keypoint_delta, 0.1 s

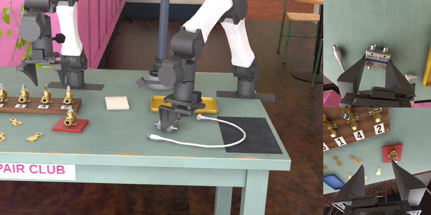R -310 471 1491, 5 100 -6, 100 -6 -7, 75. L 34 577 1457, -2 100 -1, 48 2 88, 54. Camera 1390, 1 34 94, 100 -3 0

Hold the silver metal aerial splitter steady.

L500500500509501517490500481
